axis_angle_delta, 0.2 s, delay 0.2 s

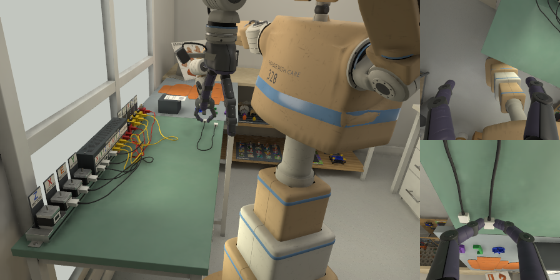R 92 -619 34, -18 -37 -91, 90 -43 0, 13, tips 0 -17 144, 0 13 144. L 377 160 363, 0 0 -100, 0 -100 0, 126, tips 0 75 146, 0 -74 147. Base. Camera 623 712 583, -36 -84 -42, -93 37 5

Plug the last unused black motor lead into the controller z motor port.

right position: 7.4 5.5 3.5; rotation: 0.34 -0.09 0.94 21.6; gripper: 0.0; thumb: 0.0 2.7 -1.4; index: 0.0 -3.6 -2.3
left position: 0.0 0.1 0.0; rotation: -0.97 0.15 0.18 0.1
base: 0.0 0.0 0.0
